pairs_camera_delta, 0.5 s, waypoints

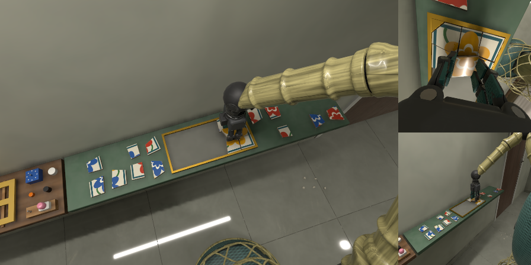R 122 -7 883, 4 41 91, 23 88 -41, 43. Base. Camera 856, -4 -41 -91

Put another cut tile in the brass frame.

position x=-5 y=+4 z=+3 rotation rx=-0.1 ry=-0.1 rz=+0.4 grip=-5 | base forward=+0 left=+0 turn_left=+0.0
